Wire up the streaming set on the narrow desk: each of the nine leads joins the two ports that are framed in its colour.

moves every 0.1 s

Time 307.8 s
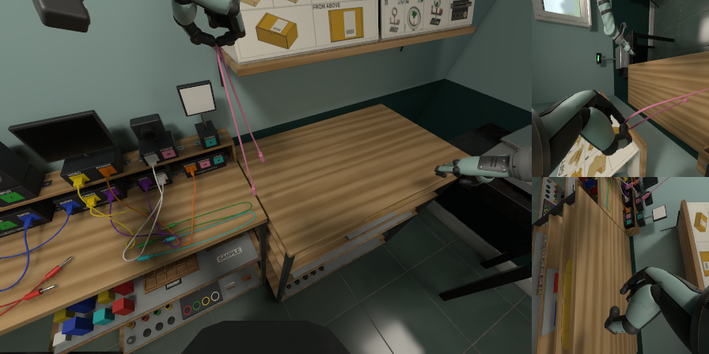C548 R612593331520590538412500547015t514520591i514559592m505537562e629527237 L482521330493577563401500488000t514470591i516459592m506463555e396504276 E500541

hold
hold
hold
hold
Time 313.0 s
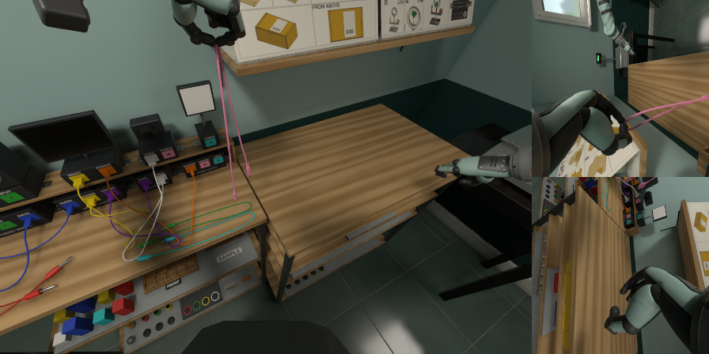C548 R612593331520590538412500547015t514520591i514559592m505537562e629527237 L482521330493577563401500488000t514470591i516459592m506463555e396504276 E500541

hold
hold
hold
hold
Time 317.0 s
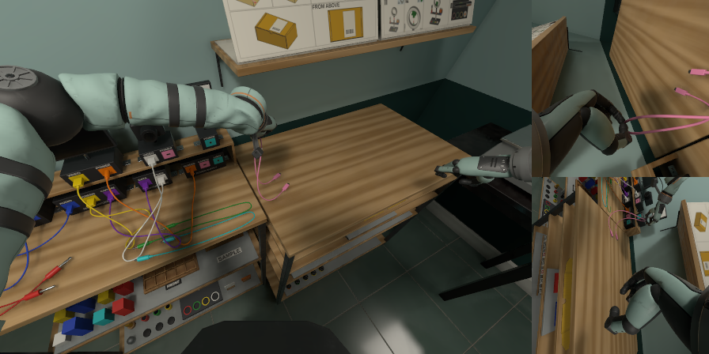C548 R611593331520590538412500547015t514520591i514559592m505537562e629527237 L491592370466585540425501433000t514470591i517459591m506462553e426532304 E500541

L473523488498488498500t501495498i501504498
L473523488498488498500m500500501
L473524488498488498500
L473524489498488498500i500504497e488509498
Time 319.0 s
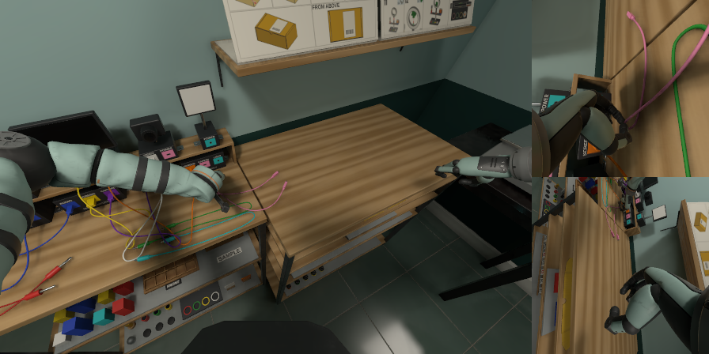C548 R612593331520590538412500547015t514520591i514559592m505537562e629527237 L452633352459590514468500405000t514470591i516458592m506462554e405551299 E500541

L488510494
L490508495
L492507496
L494505497
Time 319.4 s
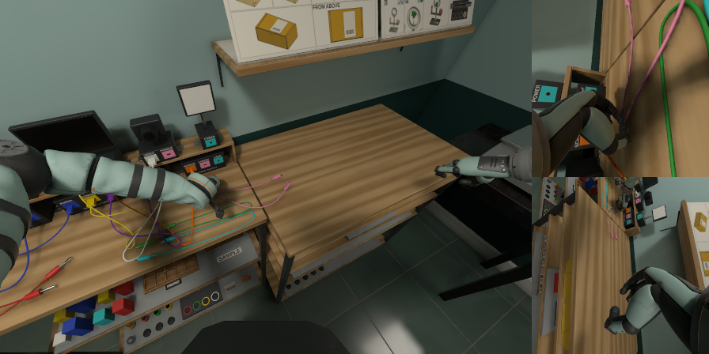C548 R612593331520590538412500547015t514520591i514559592m505537562e629527237 L449636351459590514468500405000t514470591i516458591m506462554e403553298 E500541

hold
hold
hold
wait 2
L495499504500493500500
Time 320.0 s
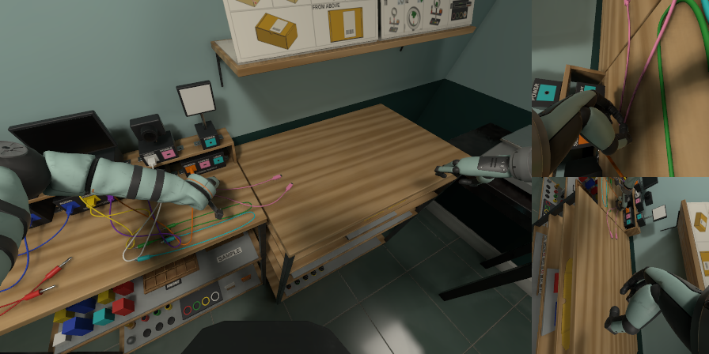C548 R612593331520590538412500547015t514520591i514559592m505537562e629527237 L448637351458590514469500405000t514470591i516458591m506462554e402553298 E500541

L491499509500486500500
L489499511500482500500
L487499511500481500500
L489499510500484500500
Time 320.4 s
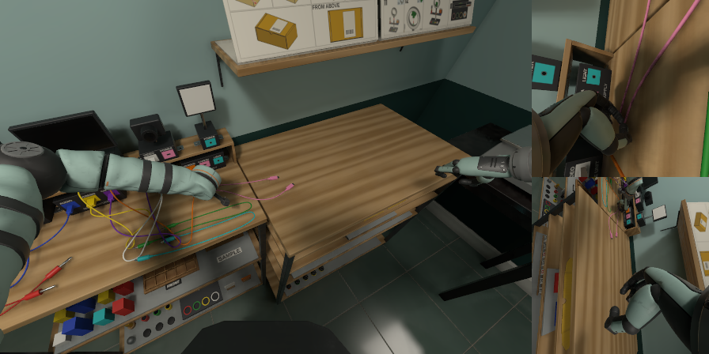C548 R612593331520590538412500547015t514520591i514559592m505537562e629527237 L444637355456590503492500400000t514470591i516458591m506462554e406555299 E500541

L491499508500488500500
L495499503500493500500
L498499500
L499499499501500500500
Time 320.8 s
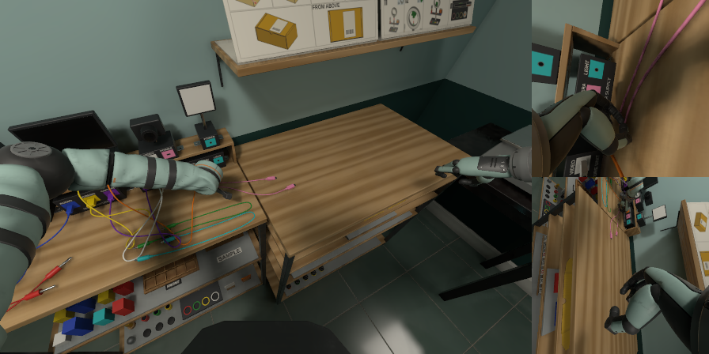C548 R612593331520590538412500547015t514520591i514559592m505537562e629527237 L442637357457590498504499400000t514470591i516458591m506462554e408556300 E500541

Li501505497
hold
hold
R488500499500498500500t500501499i500499499 Lt501496498i501503498
R476502500500495500500t501504499i501496499m500500499 L499498499t500500499i499496500m500501503
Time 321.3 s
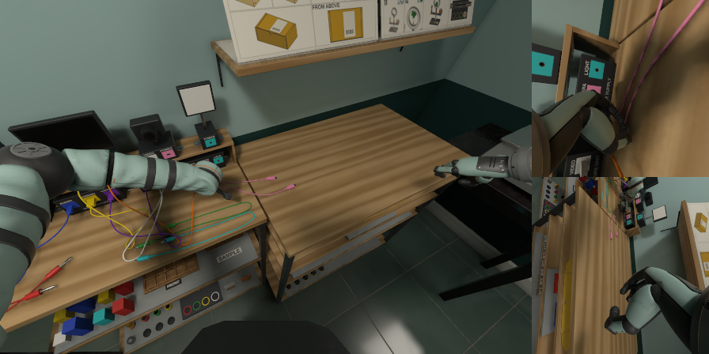C548 R610593331520590538411500546015t514520591i514558592m505537562e629527237 L442637357456590499503500400000t514470591i516458591m506462554e408556300 E500541

R464503501500492500500t500502500i500498500m500499500 L501490499t500506500i498489500e502492502
R455504501500490500500t500502499i500498499 L503480499t500507499i498487500m500500505
R447505501500489500500t501506498i501495498m500500498 L504469496t500507500i499489500
R441505502501488500500t500499500i500499500m500500501 L505462492500502500500m500500505
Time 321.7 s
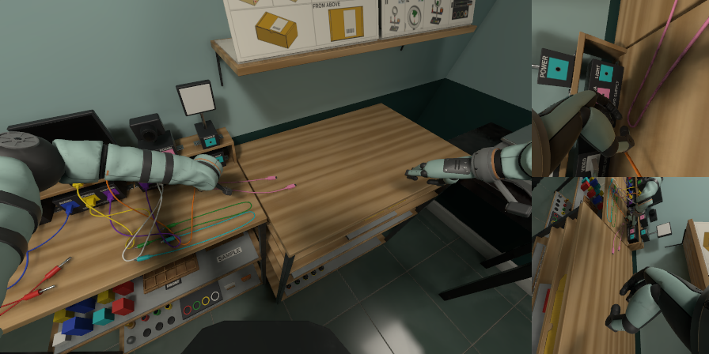C548 R591595331515590541406500533009t514524590i515555590m506536562e630531243 L443629356457590499503500400009t514476590i515446591m506463559e407550300 E500541

R439506502501487500500t500502499i500496499m500500499 L504460488500511500500t500501500
R438506501500487500500t500498501i500502501m500500502 L502461485499520500500
R438506501500487500500e492521539 L500462482499524500500
R438506502500487501500t500499501e488520542 L497463480500525500500
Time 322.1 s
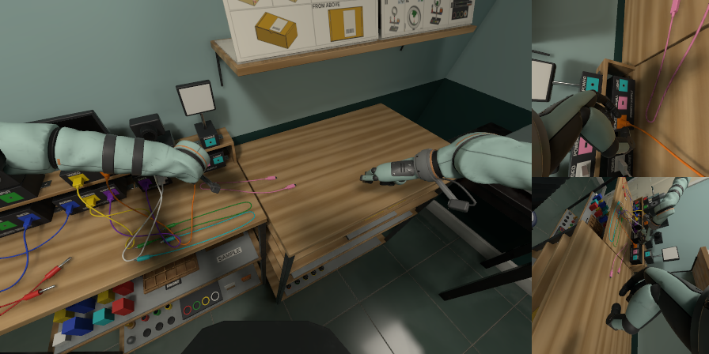C548 R567598332508590543401500517008t514524590i515554591m506536562e628540257 L444614351457590507483500401011t514477590i515444591m506463562e397539294 E500541

R439507502500487501500e484522543 L493465478500525500500
R439507502500487500500e480521544 L489467477500525500500
R440509501501487500500e474521544 L484470475499525500500
R440512500501487500500 L480473474499525500500
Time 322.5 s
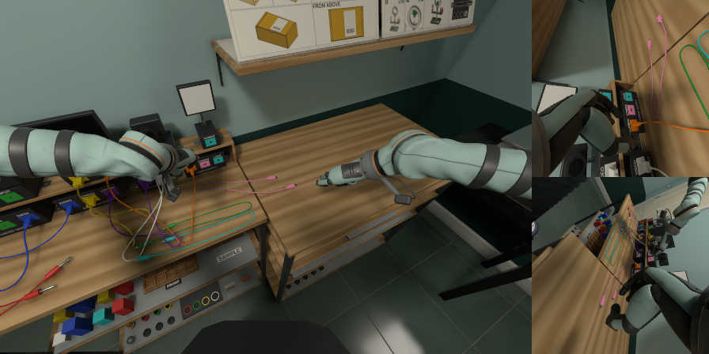C548 R538603334498590543400500495010t514524590i515555591m506536563e619549276 L441599341464590525444500417011t514477590i515444591m506463562e383531278 E500541

R441516499500487501500 L477476474499525500500
R444521498500487500500 L475480474499524500500
R447524498500488500500 L477483477500522500500
R450525498501488501500 L480486481500519500500
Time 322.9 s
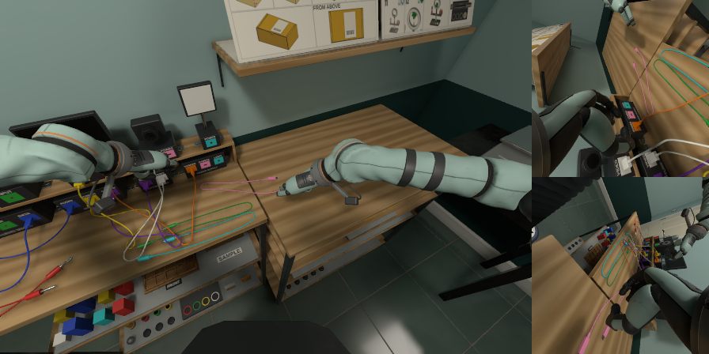C548 R512613334490590542403500475010t514524590i515555591m506536563e604560292 L432590331474590536418500442011t514477590i515444591m506463562e372526256 E500541

R456524497501489501500 L483488484499516500500
R462521497500491500500 L486489487499513500500
R468517498500492500500 L490491490500509500500
R474513498501493501500 L494494492500506500500
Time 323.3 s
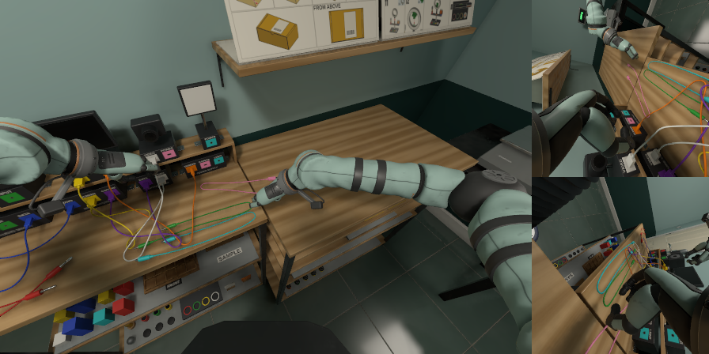C548 R494622333484590540408500461010t514524590i515555591m506536563e588569299 L426586325482590540409500459011t514477590i515444591m506463562e369526244 E500541

R482509498501495501500 L497496495500504500500
R488506498500497500500
R494503499
hold
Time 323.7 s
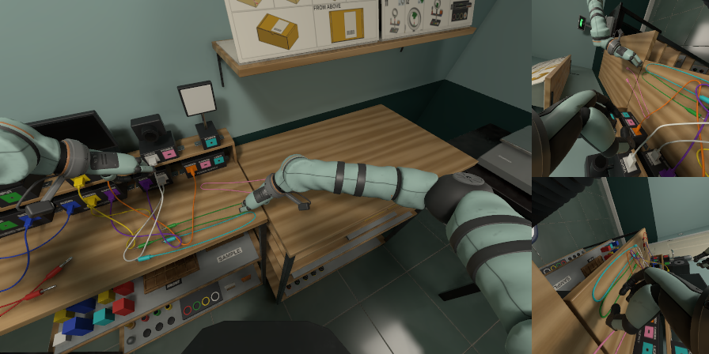C548 R488626332481590539410500456010t514524590i515555591m506536563e582572301 L425585325483590541407500463011t514477590i515444591m506463562e369526242 E500541

hold
hold
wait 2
L502499499
R503499499 L503499499
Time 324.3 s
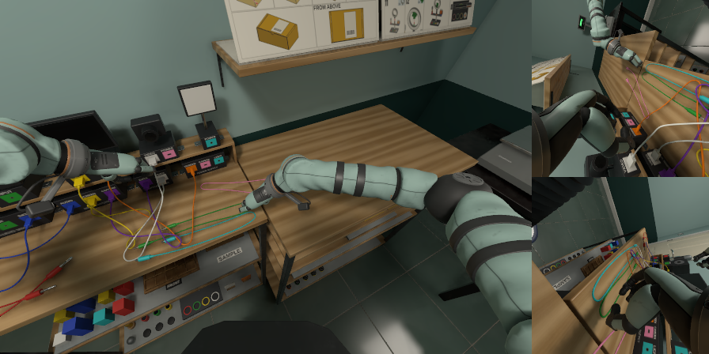C548 R488626332481590539410500456010t514524590i515555591m506536563e582572301 L425586325483590541407500462011t514477590i515444591m506463562e369526242 E500541

hold
hold
hold
R501508498 L501498499
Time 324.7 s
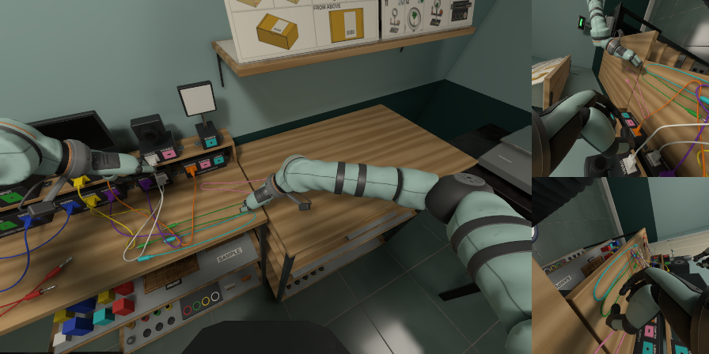C548 R488626332481590539410500456010t514524590i515555591m506537563e583572300 L425586325483590541407500462011t514477590i515444591m506463562e369526243 E500541

R501517498
R501520499501500501500
R501520500e497511498
R501515499e496508499
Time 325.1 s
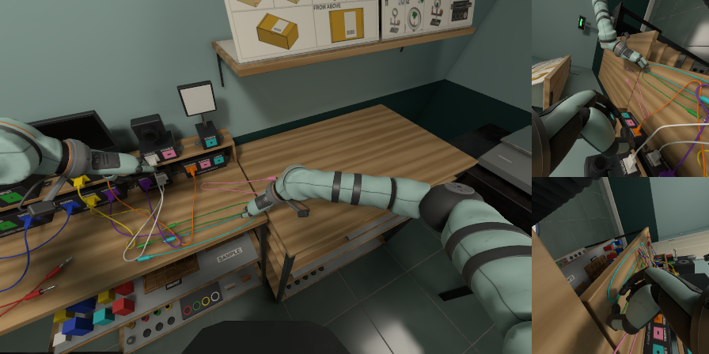C548 R488635332480590540410500456010t514524590i515555591m506536563e582577299 L425585325483590541407500462011t514477590i515444591m506463562e369526243 E500541

R501509499
R501503499
hold
R501500499t501502500i500498501
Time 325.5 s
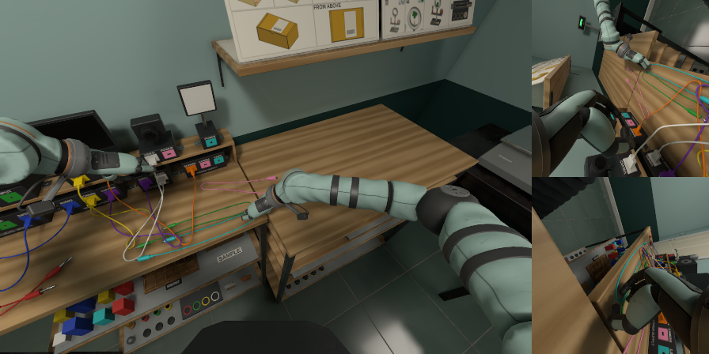C548 R489637332480590540410500456009t514524590i515555591m506536563e581579299 L425585325483590541407500462011t514477590i515444591m506463562e369526243 E500541

Rt501505500i500496501
hold
Ri500496500
Ri501495500
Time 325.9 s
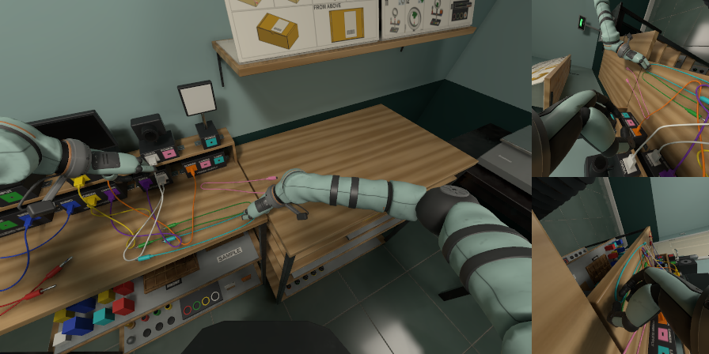C548 R488637332480590540410500456004t515528590i515552591m506536563e581579299 L425585325483590541407500462011t514477590i515444591m506463562e369526243 E500541

hold
R502500499t500496501i501496501
Ri500496501
Ri500496501
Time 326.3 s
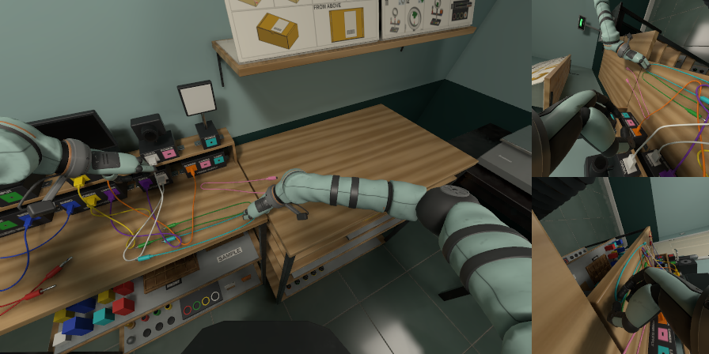C548 R488637332480590540410500456003t515527590i516548591m506536563e581579299 L425585325483590541407500462011t514477590i515444591m506463562e369526243 E500541

Rt500498500i500496500
Rt500501500i500499500
Rt500504499i500498499m500500499
Rt501507498i501496498m500500497
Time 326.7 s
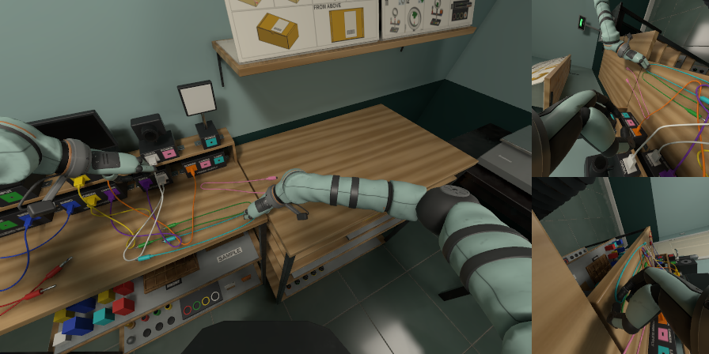C548 R488637332480590540410500456001t515526590i516545591m506536563e582578299 L425585325483590541407500462011t514477590i515444591m506463562e369526243 E500541

Rt501508497i501494497 L501498499
Rt501507497i501494497m500500497
Ri501495498m500500497
Rt500505498
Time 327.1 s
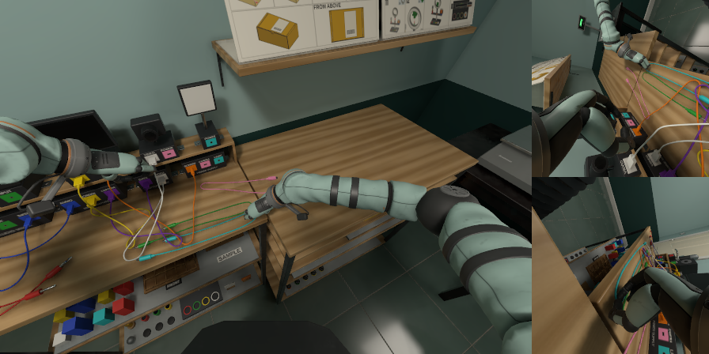C548 R488637332480590540410500456000t515531589i516542590m506537559e581579299 L425585325483590541407500462011t514477590i515444591m506463562e369526243 E500541

Rt500506498m500500497
Ri500494497
Rm500500497
Rt500507497
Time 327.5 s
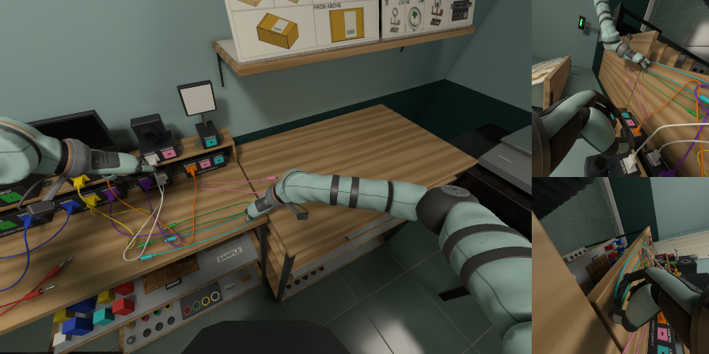C548 R488637332480590540410500456000t516531590i520541590m506537556e582578299 L425585325483590541407500462011t514477590i515444591m506463562e369526243 E500541

Rm500500498
Ri497495498m500501498
hold
R506501502i497495497
R510500505
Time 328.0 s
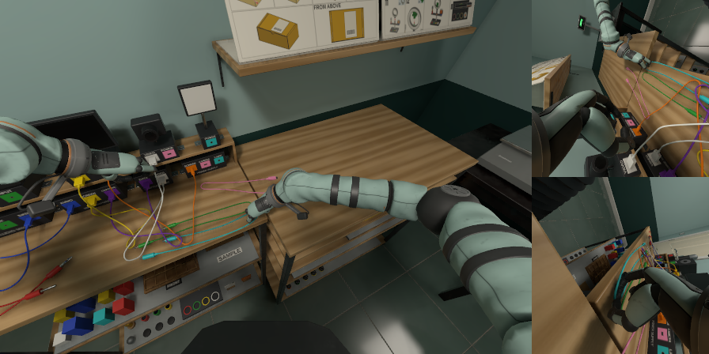C548 R489637333480590540410500456000t516530590i520541591m506538553e582578299 L425585325483590541407500462011t514477590i515444591m506463562e369526243 E500541

R515498508t499509496
R519496511500499499500i498494496
R523492513
R525489514t499506497i498495497
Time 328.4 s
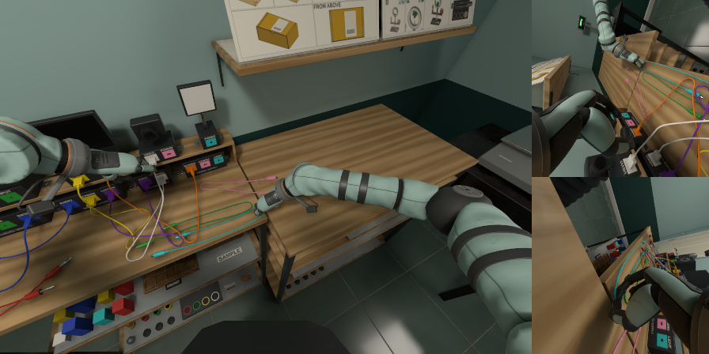C548 R496635337481590539410500456000t515531590i517542591m506538553e586577297 L425585324483590540407500462011t514477590i515444591m506463562e369526242 E500541

R528488514t500504498i500497498
R530486514m500500501
R530485513
R529485513i500496498
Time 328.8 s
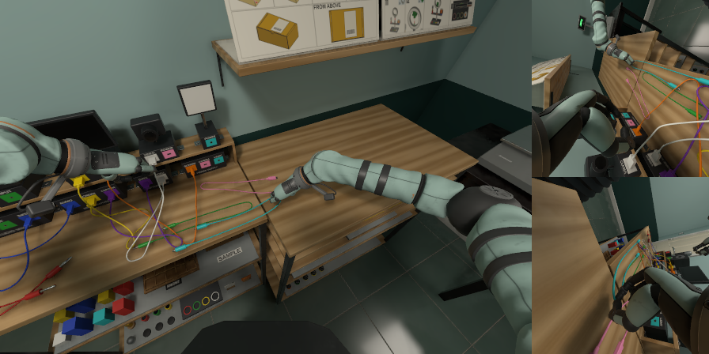C548 R507631343481590539410500456000t515531590i517542591m506538553e593574295 L425585324483590541407500462011t514477590i515444591m506463562e369526242 E500541

R529484513m500500501
R529482512
R528481510
R528480510
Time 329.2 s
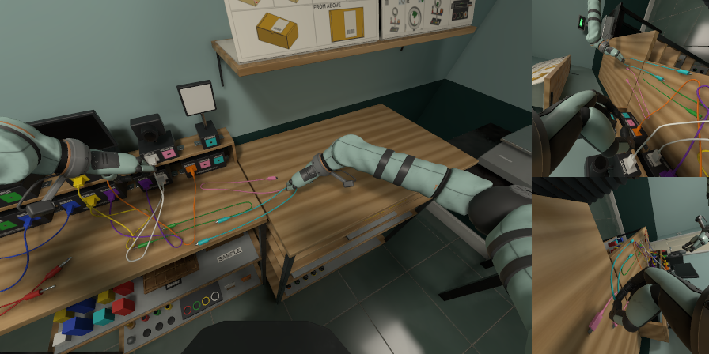C548 R521623349481590539410500455000t515531591i516541591m506538554e599571293 L425585324483590541407500462011t514477590i515444591m506463562e369526242 E500541

R527478509501500500500e511486496
R527477508
R526477508501500501500
R525476507
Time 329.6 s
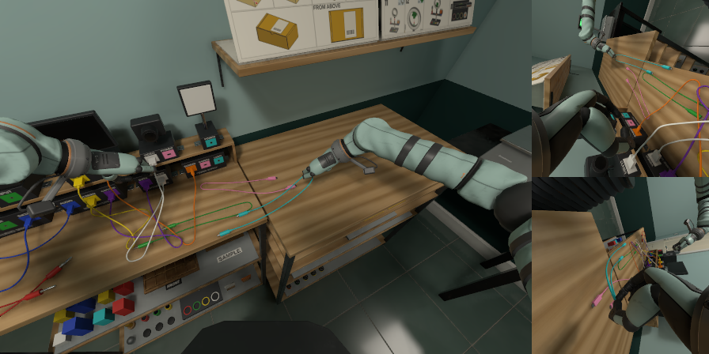C548 R533614354480589540410500455000t515531591i516541591m506538554e604565291 L425585325483590541407500462011t514477590i515444591m506463562e369526243 E500541

R525476507
R524477507501500500500
R521480505
R519482505
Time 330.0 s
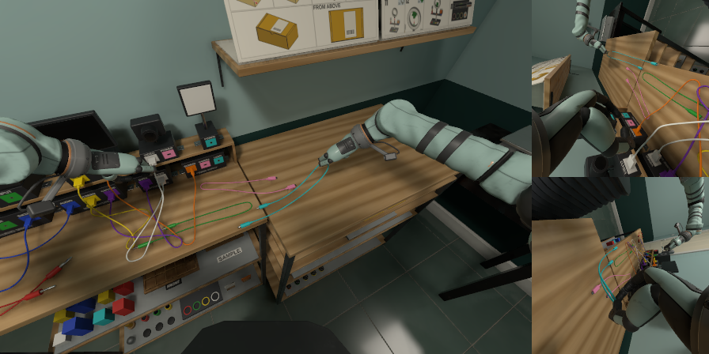C548 R542605357480589541411500455000t515531591i516541591m506538554e607561289 L425585325483590541407500462011t514477590i515444591m506463562e369526243 E500541

R516484504
R514486504501501500500
R510489502
R508492501
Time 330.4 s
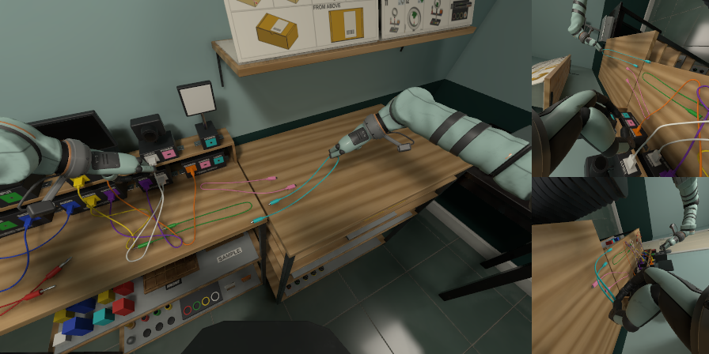C548 R549599359480588542410501456000t515531591i516541591m506538554e608558288 L425585325483590541407500462011t514477590i515444591m506463562e369526243 E500541

R505495500
hold
hold
R500499499
hold
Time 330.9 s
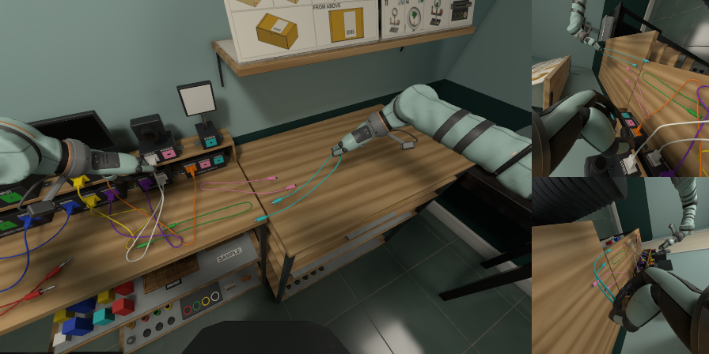C548 R550598360480588542410501456000t515531591i516541591m506538554e609558288 L425585325483590541407500462011t514477590i515444591m506463562e369526243 E500541

hold
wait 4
R503494499
R507489500
R511485501501501501500
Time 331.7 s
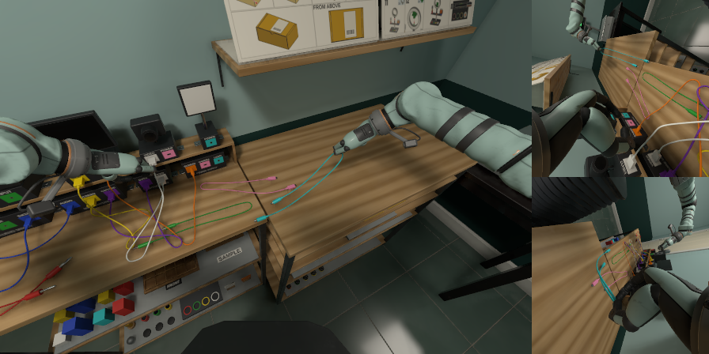C548 R551596360480588542410501456000t515531591i516541591m506538554e609557288 L425585325483590541407500462011t514477590i515444591m506463562e369526242 E500541

R514481502502502501500e504489498
R517477502502502501500
R520474503502502501500
R522472504502502501500
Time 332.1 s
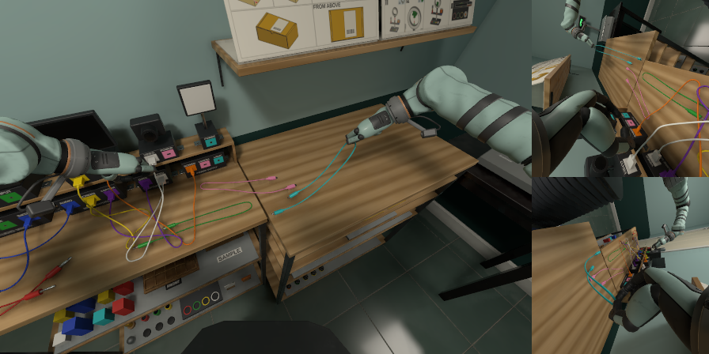C548 R557588361480587545409500458000t515531591i516541591m506538554e612552285 L425585324483590541407500462011t514477590i515444591m506463562e369526242 E500541

R522471503502502501500
R522471503502503501500
R522471503502503501500e500495501
R523471504502503501500e498499503
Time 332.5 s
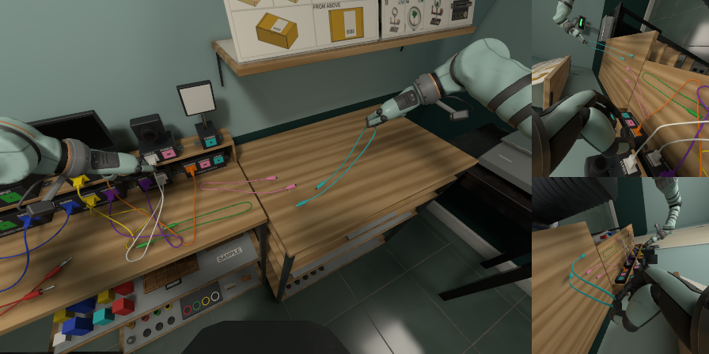C548 R568574364480585548407500462000t515531591i516541591m506538554e613548284 L425585324483590541407500462011t514477590i515444591m506463562e369526242 E500541

R523472504502503501500e498497501
R523472503503504500500e498497503
R523472503503504500500e497496503
R522473503503504501500e496496505
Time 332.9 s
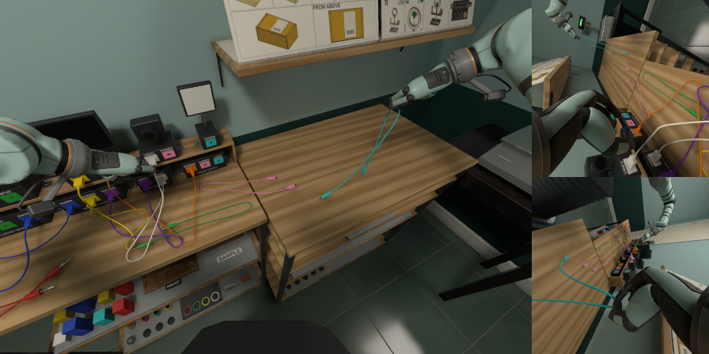C548 R579563366482583552406500467000t515531591i516541591m506538554e612546284 L425585325483590541407500462011t514477590i515444591m506463562e369526243 E500541

R521474503503504501500e495495506
R518476503502503500500t501505498i501496497e493493506
R515477502502502500500e492492507
R512480501i501497498
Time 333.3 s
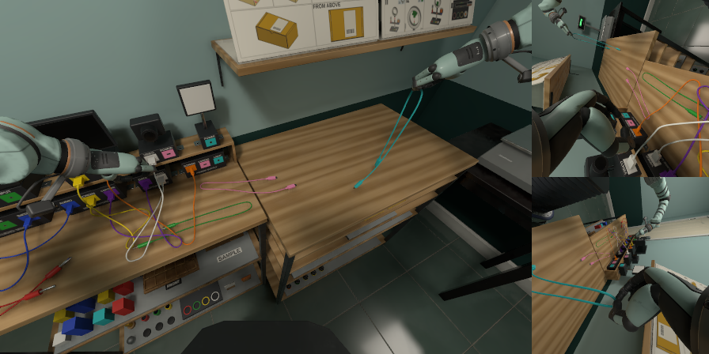C548 R587552368483581556404500471000t515531591i516541591m506538554e610543286 L425585324483590541407500462011t514477590i515444591m506463562e368526242 E500541

R509481501t500504498
R506484500500501500500e490492508
R504488499e492496507
R501499498
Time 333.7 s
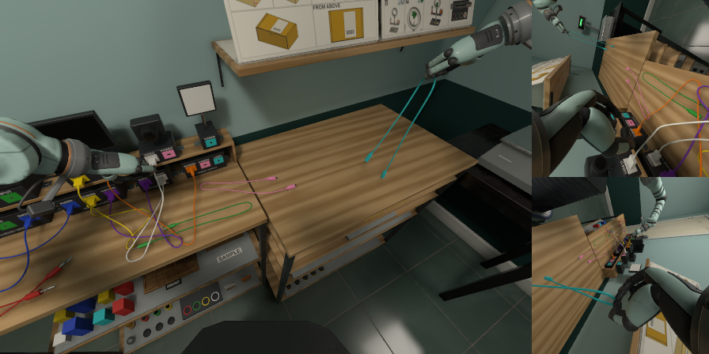C548 R590547369483581556404500472000t515531591i517542591m506538555e607540289 L425585325483590541407500462011t514477590i515444591m506463562e369526243 E500541

R497510497
R493517495
R490522494
R485526492500499500500
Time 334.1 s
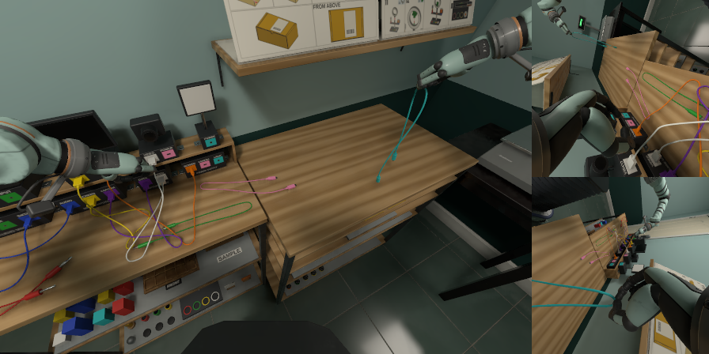C548 R587553367484581556404500472000t515531591i517542591m506538555e611546286 L425585324483590541407500462011t514477590i515444591m506463562e368526242 E500541

R481528491499498500500
R476530489498497500500t500505498i500496497
R473530488497497499500i500495497
R473531488497497499500t500506497m500500499
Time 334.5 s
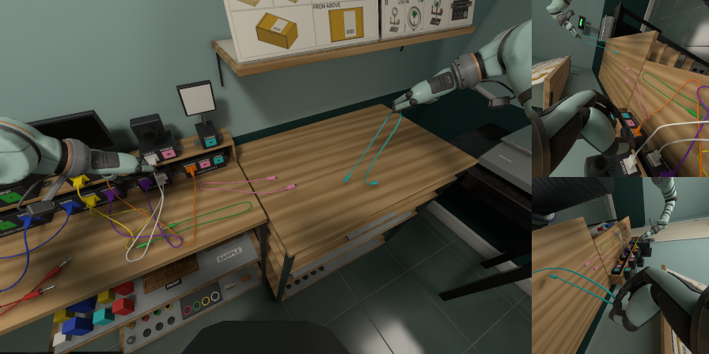C548 R577567363483583554405501469000t515531591i516542591m506538555e614556283 L425585324483590541407500462011t514477590i515444591m506463562e368526242 E500541

R472531488497497500500t501507497i502494496
R472530488498497500500t501508496i502493495
R472530488498497500500t501507497i502494496m500500499
R472530487497497499500t501504498i501496498
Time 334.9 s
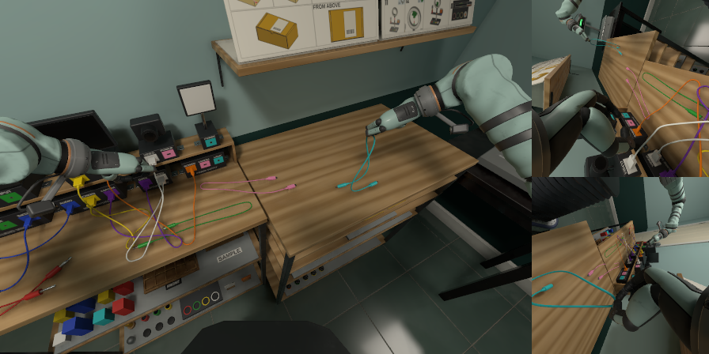C548 R565581358482585550406500465000t515531591i516542591m506538554e614564281 L425585324483590541407500462011t514477590i515444591m506463562e369526243 E500541

R471530487497497499500
R470529488498498500500m500500501
R470529487498498500500
R471528487498497499500t500504498
